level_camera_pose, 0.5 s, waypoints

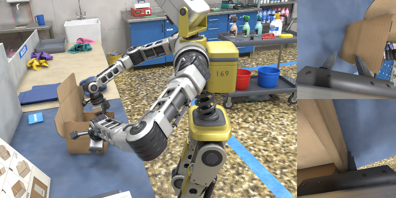R -247 684 1197, 29 96 -3, 7 2 100, 9. L -254 610 904, -32 74 59, 3 -62 79, 57. Base. Camera 703, -2 42 91, 100 5 0
R438671549529596497507502600009 L437652476468574559503438579057 B500500500

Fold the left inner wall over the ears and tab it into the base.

R439673550531595497506501600007 L436654490502585553505447584046
